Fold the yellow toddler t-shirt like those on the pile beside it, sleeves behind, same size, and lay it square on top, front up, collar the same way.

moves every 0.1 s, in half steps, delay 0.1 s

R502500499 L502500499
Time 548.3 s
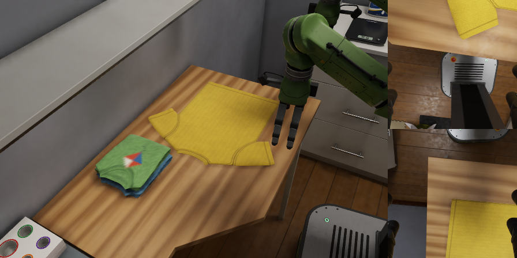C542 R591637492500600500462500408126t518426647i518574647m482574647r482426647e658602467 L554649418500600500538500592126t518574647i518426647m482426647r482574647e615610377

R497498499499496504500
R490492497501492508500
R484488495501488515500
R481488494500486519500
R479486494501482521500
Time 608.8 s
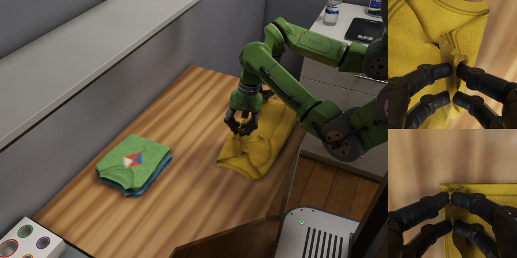C542 R552690505490599506586512451000t518491645i518506643m482507644r482492644e628633466 L526679447489599499402489519000t518509644i518493643m482492644r482508644e579630386

R484500510 L470496517
R485500507 L475496515501500502500
R489502506501500502500 L479496512501498504500
R493500504501500504500 L484496508502496506500
R496500501 L491498505502494506500
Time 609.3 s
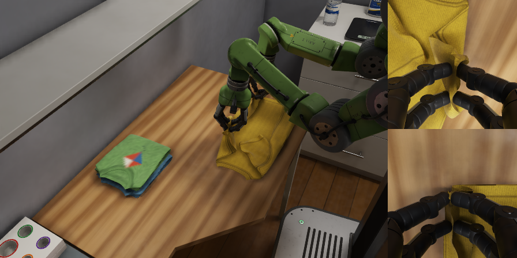C542 R549691507489599506586513451000t518491645i518506643m482507644r482492644e624633468 L519679451488599499402489518000t518509644i518493643m482492644r482508644e574628392

R499500498503502503500 L500500500503492508500
R503500497504502505500 L505500496501492510500
R505498496504500505500 L512502492501492510500
R507498496502500506500 L516502492501490510500
R509500495502500506500 L520504489503488509500
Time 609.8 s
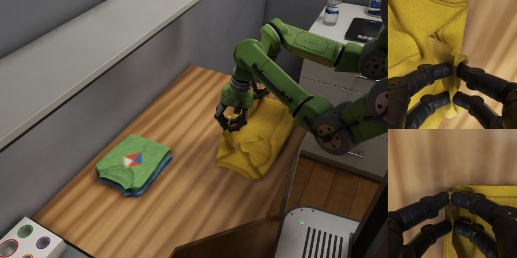C542 R548691507486599508585516451000t518491645i518506643m482507644r482492644e626633467 L518679451482598499402482512000t518509644i518493643m482492644r482508644e576629390

R511500494504500507500 L521506488502490512500
R511500494504500507500 L525508487502490512500
R510500492504500505500 L526510485502490512500
R511500494502500506500 L526510485503490509500
R511500494502500506500 L523508488503490509500
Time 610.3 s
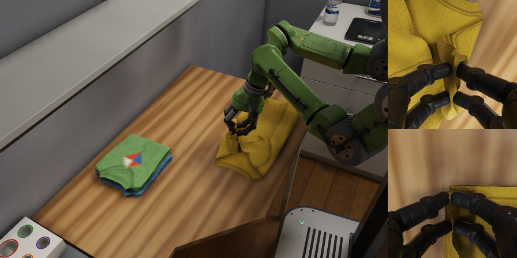C542 R551691506481597511585522451000t518491645i518505643m482507644r482492644e631633464 L524681448471596499404471501000t518509644i518493643m482492644r482508644e582631384

R509500495504500505500 L521508488501492508500
R508500493503500503500 L520508489500494506500
R509502495 L518510490502494506500
R507500496501500502500 L516510490
R507500496 L514512491501498502500
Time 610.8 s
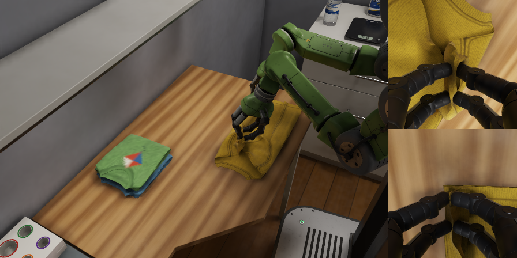C542 R552692505478597513584526452000t518491645i518505643m482507644r482492644e635633462 L529683446466594498406466495000t518509644i518493643m482492644r482508644e585632378

R507502496501500502500 L515512493
R507502496 L513512494
R505502496 L513512494
R505502496 L513514494
L513516494499500498500
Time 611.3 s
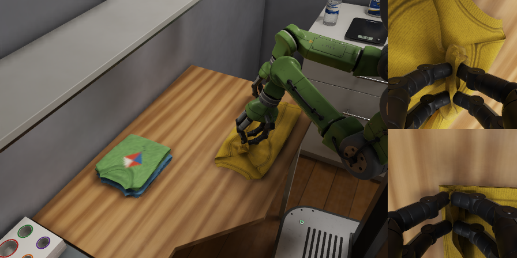C542 R554692504477596513584527452000t518491645i518505643m482507644r482492645e637632461 L532686444465594498407465494000t518509644i518493643m482492644r482508644e587633375

R504502499 L511516494
R504502499499500498500 L509514495
L507510496500502500500
R501500497500500500500
hold
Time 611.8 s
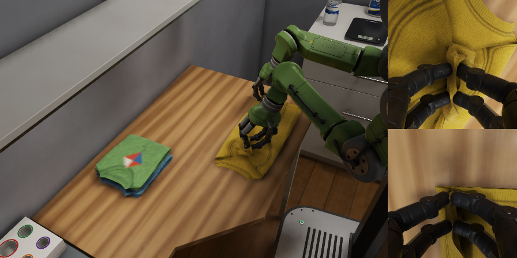C542 R555693504478597513584526452000t518491645i518505643m482507644r482492644e637632461 L534690443466594498406466495000t518509644i518493643m482492644r482508644e587633374

hold
hold
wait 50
R500498500499500496500 L500500500500500494500
R500498500496500493500t500527483i500466476m500464475r500537474 L499500498502500487500t501474484i500535475m500536474r500464475
R500500500494500489500t500521489i500474484m500472484r500529483 L500500500501500485500t501481490i500527484m500528483r500472484
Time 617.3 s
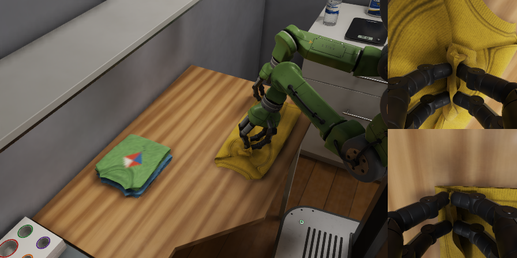C542 R554693503479597512584524452000t518491645i518506643m482507644r482492645e637632461 L534690443468595498405468495000t518509644i518493643m482492644r482508644e587633374

R504502499494500489500t500507497i500492496m500491496r500510495 L500502500501500485500t501495498i500508497m500509496r500492497
R502500499494500489500t500496501i500507502m500505502r500496501 L502502499501500483500t500506502i500493502m500494502r500506502
R504498499494500489500t500494502i500510503m500508503r500493502 L502500499501500483500t500508503i500491503m500491503r500509503
R503498497494500489500t500493502i500511503m500510503r500491502 L502500499501500485500t500510502i500487503m500488502r500512502
R503498497494500489500m500507501r500494501 L504500499501498485500t500504501i500494502m500494501r500506501
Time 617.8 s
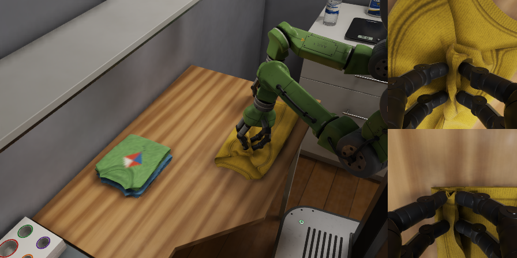C542 R555693503487599507586515451008t518487646i518511645m482511646r482489645e632633464 L535691443481598499402481495009t518514646i518488645m482488646r482512646e586633377

R501498497494500489500t500498500i500503500 L504500499501498485500t500503500i500496500m500496500r500504500
R504500499494500489500t500499500r500498500 L504500501501500485500t500502500
R504500499495500491500t500499499 L504500499502500487500i500498500m500498500r500502500
R505500496495500491500 L504500499502500487500
R505498496496500493500 L506500498501500489500i500499500
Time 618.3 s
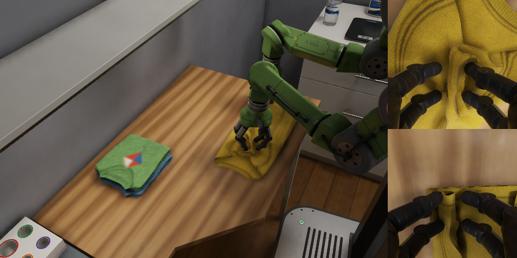C542 R556693503497600502587504450019t518483647i518517646m482518647r482482647e627633466 L536691443495600500400495494024t518520647i518480647m482480647r482520647e584632380

R505498496496500493500 L506500500501500489500
R505498496 L508500499499500492500
R507500496499500496500 L508500499500500494500
R509500495499500496500 L512500498501500496500
R509498495499500496500 L514500497501500496500
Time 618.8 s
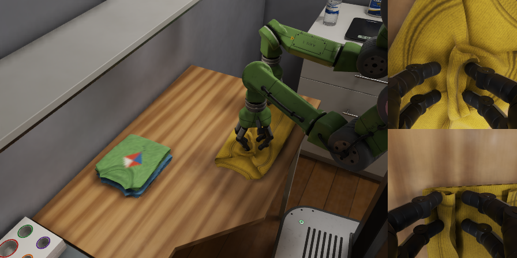C542 R557693502502600499587498450019t518482646i518517646m482518647r482482647e625632467 L538692443503600500400503495025t518520647i518480647m482479647r482521647e582632382

R508498493 L515500499
R510500492 L515500501
R511500494 L517500501
R513500494 L519500500
R512500492 L519500500
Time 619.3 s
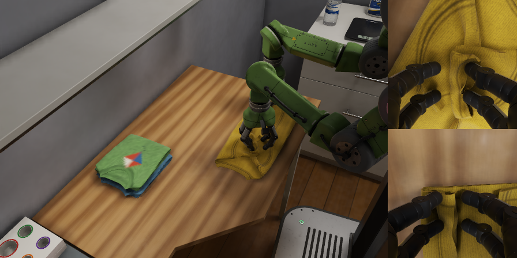C542 R559693501503600498587496450019t518482646i518517646m482518647r482482647e626632467 L541692443505600500400505495025t518520647i518480647m482479647r482521647e583632380

R512500492 L519500500
R512498492501500502500 L519500500501500502500
R514498491 L521498499
R514500491501500502500 L521498499499500503500
R512500492 L519500500499500503500
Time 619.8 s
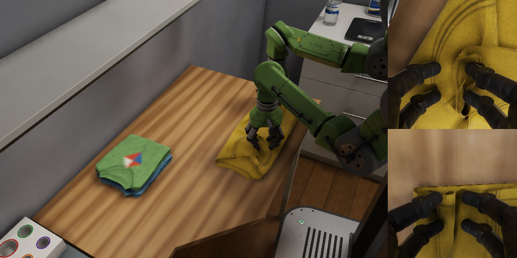C542 R562693499502600499587497450019t518482646i518517646m482518647r482482647e629632465 L546692443504600500400504495025t518520647i518480647m482479647r482521647e585632378

R515500493501500502500 L519500500501500504500
R515498493 L518500498501500504500
R513498494503500501500 L516498499
R513498494503500501500 L515498499499500503500
R513500494501500502500 L513498502
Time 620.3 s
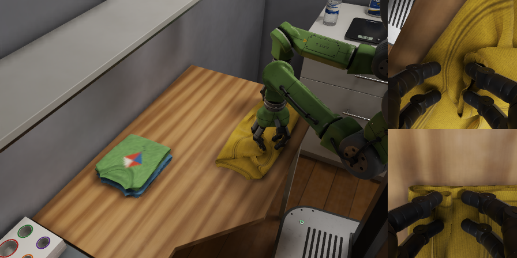C542 R565693497501600500587499450019t518482646i518517646m482518647r482482647e633632463 L550692443501600500400501495025t518520647i518480647m482479647r482521647e587632376

R513498494t500499500i500501500m500501500r500499500 L513498502501500502500t500501500i500499500m500499500r500501500
R513494494501500502500 L513494500
R513488495t500498500i500503500m500502500r500498500 L512490498t500502500i500498500m500498500r500501500
R513482495m500502500 L510484499r500501500
R515478495t500497500i500503500m500503500r500497500 L510480499t500502500i500498500m500498500r500502500
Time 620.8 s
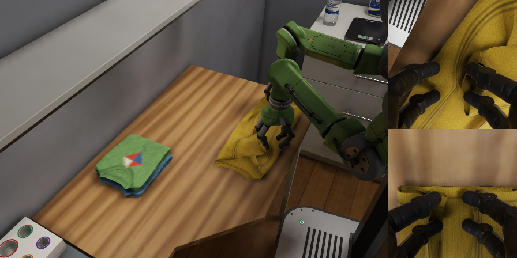C542 R569692496499600500587501450023t518481646i518519646m482519647r482480647e637631461 L553690444500600500400500494028t518522647i518478647m482478647r482522647e587632374

R515474495 L511476501
R516470497t500497500i500503500m500503500r500497500 L511474501t500502500i500498500m500498500r500502500
R514468497i500503500m500503500 L508472499r500502500
R514466497t500497500i500503500m500503500r500497500 L508468499t500502500i500498500m500498500r500502500
R514466497t500497500i500503500m500503500r500497500 L508468499i500498500r500502500
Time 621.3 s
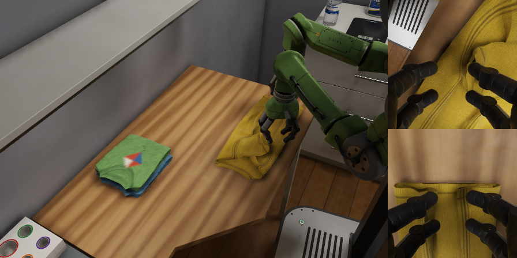C542 R572685495499600500587501450030t518477646i518523647m482523647r482477647e640629459 L555685444500600500400500494032t518524647i518476647m482476647r482524647e587631374

R514468497 L508472499
R509480497 L504482501
Rm500501500
hold
hold
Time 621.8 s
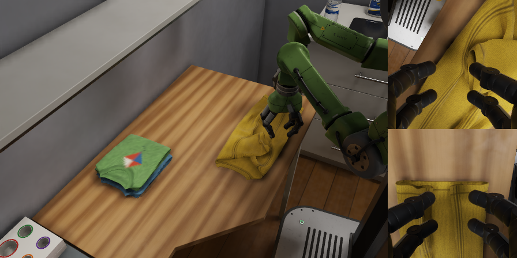C542 R574679495499600500587501450036t518474646i518526647m482526647r482474647e641628458 L557679444500600500400500494035t518526647i518474647m482474647r482526647e587630374

R500498500
Rt500499500i500501500m500501500r500499500 L502498499500502500500t500501500m500499500
R506494504500502500500 L501496502500508500500
R510490511t500498500i500502500m500502500r500498500 L500496506500512500500i500499500r500501500
R512488517500502500500 L501494510500516500500
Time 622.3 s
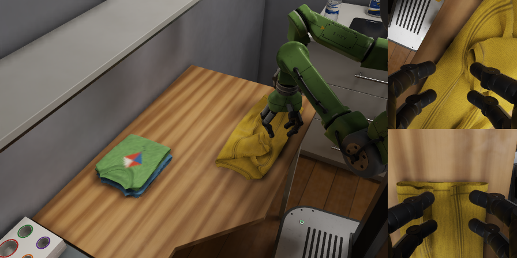C542 R575678495500600500586500450037t518473646i518526647m482527647r482474647e641628458 L557679444500600500400500498036t518526647i518474647m482474647r482526647e587630375

R513488519500504500500t500498500i500502500m500502500r500498500 L502494512500518500500t500501500
R513488519 L500494513500518500500
R515486518500504500500t500498500i500502500m500502500r500498500 L500494513498520501500i500499500m500499500r500501500
R515486518 L502494512498520501500
R515486518501504497500t500498500i500503500m500502500r500498500 L502494512500520500500t500501500
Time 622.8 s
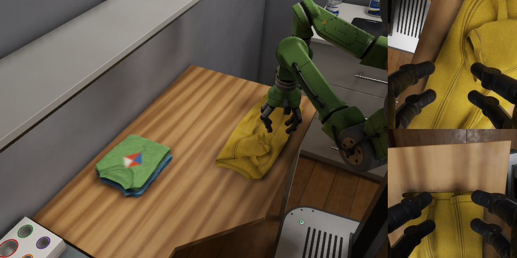C542 R578675500499600500585501447043t518470646i518529647m482529647r482471647e640627456 L557677448499600499401500515038t518527647i518473647m482473647r482527647e586630378

R513486521501504497500i500502500r500498500 L501494515500520500500
R513484521500504500500t500498500i500503500m500503500r500497500 L501494516500522500500i500499500m500499500r500501500
R516484522m500502500 L501494516500524500500
R515484520500504500500t500498500i500502500m500503500r500497500 L503496516500524500500m500499500
R516484522 L504496518500524500500
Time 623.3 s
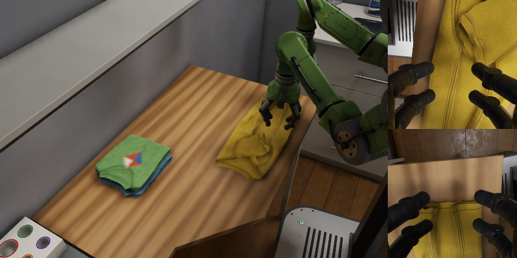C542 R581672506499600500584500445048t518468646i518532647m482532647r482468647e638626456 L557676451499600499405500532040t518528647i518472647m482472647r482528647e584629381

R514484523502504499500t500497500i500502500m500503500r500498500 L502496518500524500500t500501500i500499500m500499500r500501500
R516484522502504499500t500498500i500502500m500502500 L502496518500526500500
R516486522500504500500t500497500i500503500m500502500r500498500 L505498520498526501500
R516486522500506500500r500498500 L505498520498526501500
R516484522t500498500i500503500m500503500r500497500 L505498520500528500500
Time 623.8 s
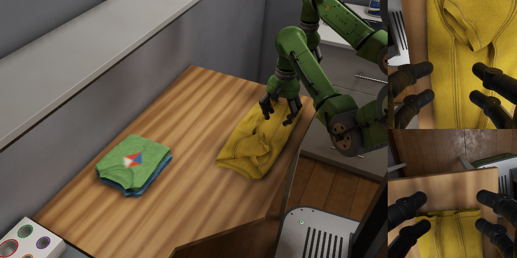C542 R586668512499600500581500442055t518464646i518535647m482535647r482465647e635625456 L558675457499600498416500554042t518529647i518471647m482471647r482529647e583628386

R515484520499504498500 L505498520500530500500
R515486520499506498500t500498500i500503500m500503500r500497500 L505498521500530500500t500501500i500499500m500499500r500501500
R516486522502506499500 L506498523500530500500
R516486522502506499500t500497500i500502500m500502500r500497500e488502508 L508498523500532500500
R516486522i500502500m500502500 L508498525500534500500
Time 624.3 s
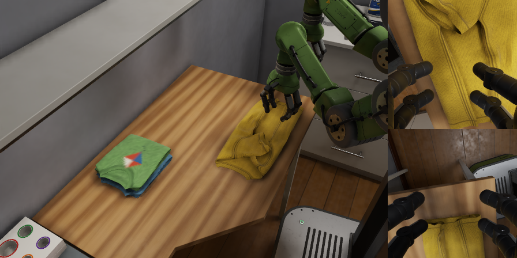C542 R590664518500600500578500438060t518462646i518538647m482538647r482462647e631623457 L559675463498600497433501575043t518530647i518470647m482471647r482530647e582626391

R515484525500506500500t500497500i500503500m500503500r500497500 L508500523497536499500
R517484524500506500500 L509500527497536499500
R517486524500506500500t500498500i500503500m500503500r500497500 L510502528497538499500
R501498497500500500500t500498500 L501500497500500500500
hold
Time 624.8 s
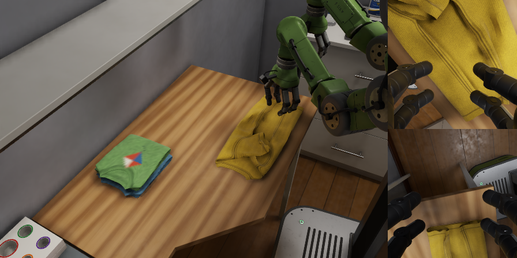C542 R593661524500600500575500434067t518458646i518542647m482542647r482458647e628622460 L561676470498600495459503591044t518530647i518470647m482470647r482530647e581624398

R496502489
hold
hold
R500500500 L501498502
R493498504 L504500511500506500500
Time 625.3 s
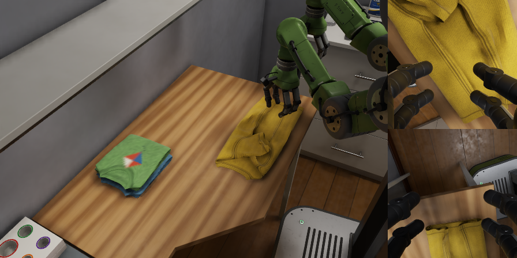C542 R592661523500600500576500435069t518457646i518542647m482542647r482457647e629622459 L560675467498600496452503588044t518530647i518470647m482470647r482530647e581625396

R487496511 L507500521500514500500
R482494515 L511502526498518501500
R479494518e488492521 L512504528497520499500
R479494518e488486521 L512506530499522498500e498494518
R479494520e486486522 L511504532499526498500e498496530
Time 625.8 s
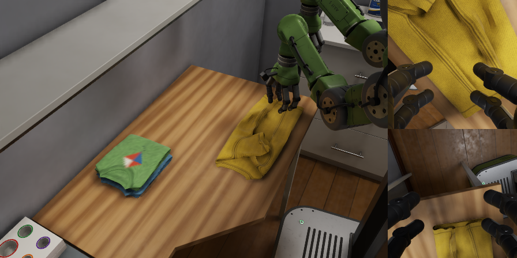C542 R588661526500600499576500435069t518457646i518542647m482542647r482457647e627622463 L562676474498600494464505593044t518530647i518470647m482470647r482530647e580623402

R482494521e487492523 L513506532499528498500
R482492521e485496524 L512504534500528500500
R484490522e485494524 L511506532498530501500e501498516
R487490523e486490522 L511506532497530499500
R488490527e485486524 L513508532497532499500e499494522
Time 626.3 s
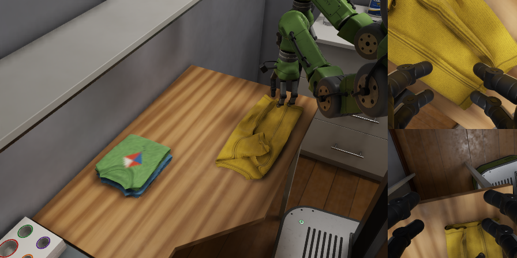C542 R583659533500600499576500435069t518457646i518542647m482542647r482457647e623619470 L565678483497600493489506599044t518530647i518470647m482470647r482530647e580622410

R491490529 L512508530499532498500
R494490532 L512512528499534498500
R493486536 L510510528499532498500
R495486535 L510512524498532501500
R497488535 L508510523500530500500
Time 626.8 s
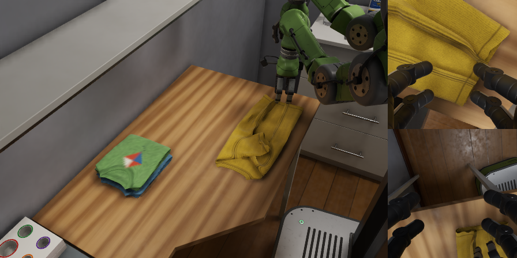C542 R581657541500600499576500435069t518457646i518542647m482542647r482457647e618616477 L568681490497600492516508598044t518530647i518470647m482470647r482530647e580619419

R497488535 L508512518499528498500
R498488530 L508512516499526498500
R500490525 L506514513500524500500
R500492519 L506514511500520500500
R499494511 L504514507500516500500
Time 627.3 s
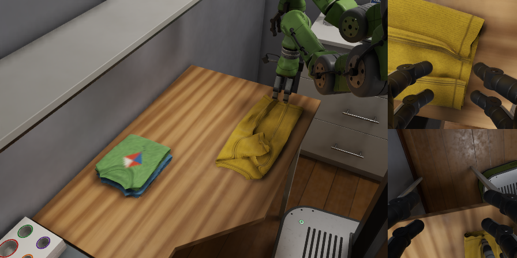C542 R580655550500600499576500435069t518457646i518542647m482542647r482457647e615614485 L570685496495600491541510591044t518530647i518470647m482470647r482530647e581616424

R499494504 L502512506500514500500
L502514499500512500500
R501498497 L501514497500508500500
L501514497
L501514497
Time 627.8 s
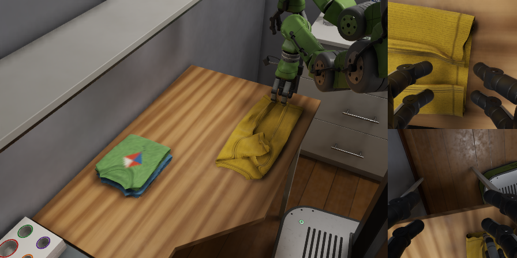C542 R580654552500600500576500435069t518457646i518542647m482542647r482457647e614614486 L570689497495599491550511586044t518530647i518470647m482470647r482530647e581616426

L501516497
L499514498
L499514498
L501514497502498499500
L501514497
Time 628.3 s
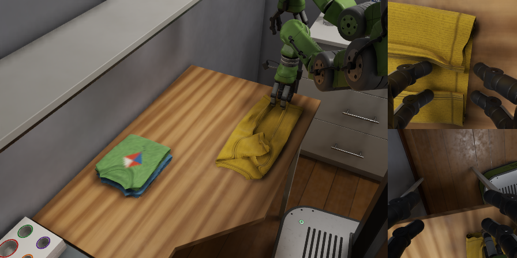C542 R580654552500600500576500435069t518457646i518542647m482542647r482457647e614614486 L570693497495599491550511586044t518530647i518470647m482470647r482530647e581616427

L501512497
L501506497500500500500
Lt500501500r500501500
hold
L501504496
hold
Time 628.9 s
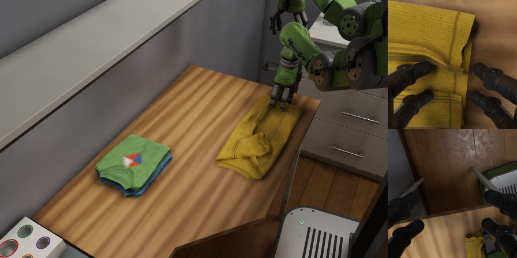C542 R580654551500600500576500435069t518457646i518542647m482542647r482457647e614614486 L570695497495600492550510586043t518529646i518470647m482470647r482529646e581616427

Lr500502500
R501496497
Lt501502500
Lr500503501
hold
R501498497
hold
Lt500499500i500505499m500505499r500497500
L500502494t500491498i500515496m500515496r500487497
L497502492496500501500t500480494i500529490m500529489r500472491
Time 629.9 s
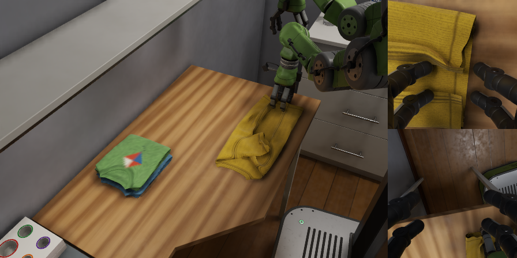C542 R580654551500600500576500435069t518457646i518542647m482542647r482457647e614614486 L570695497495600492550509586043t519530646i518470647m482470647r482529646e581616427

L497502491t499474491i500534485m500534484r500465485
L497498492499500503500t500478491i500528486m500528486r500471486
L499498492499500503500t500490498i500511497m500517495r500484495
L500498494t500493499i500509498m500514496r500486496
L498500494498500501500t500500501i500499502m500504500r500496500
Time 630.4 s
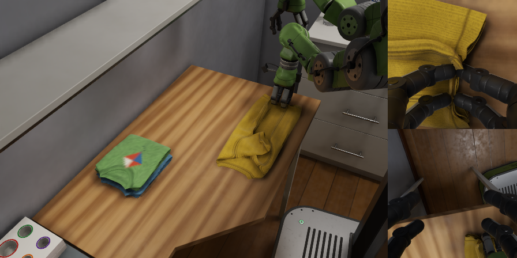C542 R580654551500600500576500435069t518457646i518542647m482542647r482457647e614613486 L569695496494599490550512586000t519510642i518496640m482492641r482509642e581616427

L497502492t500506503i500490505m500493503r500505503
L497502492498500501500t500508504i500486506m500489504r500509504
L499500492t500505503i500489504m500492503r500508504
L499500492499500503500i500495501m500495502
L499500492497500503500t500501500i500501500m500500501r500499500
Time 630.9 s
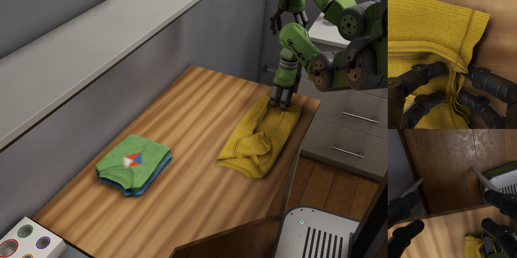C542 R580654551500600500576500435069t518457646i518542647m482542647r482457647e614613486 L569695495494599489550513586016t518516646i518484646m482483646r482516646e581616427

L497502492t500492497i500513495m500512495r500487495
L497502492t500481492i500528487m500528487r500473487
L497500492498500501500t500473485i500538476m500538475r500462476
L497498492t500474484i500535475m500538474r500462473
L499498492498500501500t500474484i500535475m500537474
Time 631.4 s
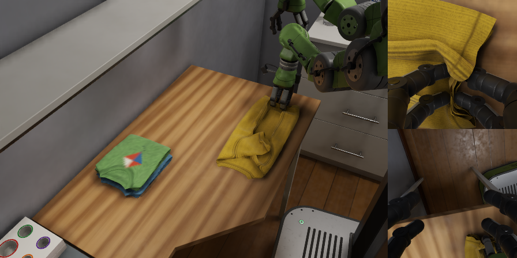C542 R580654551500600500576500435069t518457646i518542647m482542647r482457647e614614486 L568695494492599487549515586000t519509644i518494642m482492643r482509644e581616427

Lr500462473
L501498497498500501500
Lt500474484
Lr500461472
hold
